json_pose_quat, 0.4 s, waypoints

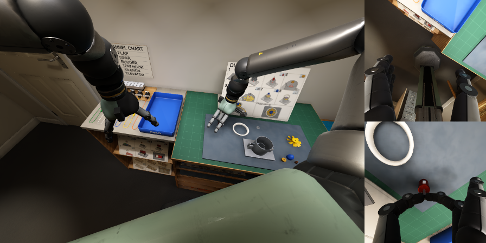R 486 -360 915, -3 6 -100, -47 88 7, 0, tips 0 -11 128, 23 93 137, 0 7 130, -23 95 135. L 405 67 1121, 0 0 -100, 0 -100 0, 126, tips 0 76 145, 23 -74 147, 0 -74 147, -23 -74 147. Base. Camera 127 -23 1469, 59 -17 -79, -28 -96 0
{"right": {"position": [0.486, -0.360, 0.915], "rotation": [0.006, 0.241, -0.970, -0.033], "gripper": 0.000, "thumb": [0.000, -0.011, 0.128], "index": [0.023, 0.093, 0.137], "middle": [0.000, 0.007, 0.130], "ring": [-0.023, 0.095, 0.135]}, "left": {"position": [0.405, 0.067, 1.121], "rotation": [0.001, -1.000, 0.000, 0.002], "gripper": 0.126, "thumb": [0.000, 0.076, 0.145], "index": [0.023, -0.074, 0.147], "middle": [0.000, -0.074, 0.147], "ring": [-0.023, -0.074, 0.147]}, "base": [0.000, 0.000, 0.000]}

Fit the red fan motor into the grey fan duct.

{"right": {"position": [0.485, -0.361, 0.924], "thumb": [0.000, -0.003, 0.125], "index": [0.023, 0.089, 0.140], "middle": [0.000, -0.004, 0.123], "ring": [-0.023, 0.085, 0.142]}, "left": {"position": [0.405, 0.068, 1.121], "rotation": [0.002, -1.000, 0.000, 0.001]}}
